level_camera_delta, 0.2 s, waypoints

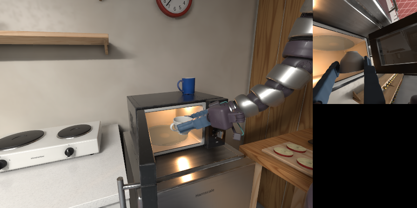R 91 233 536, -84 44 33, -36 -1 -93, 87. Camera 1274, -1 23 97, 100 4 0

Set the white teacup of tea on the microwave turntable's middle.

R471539557501518499486
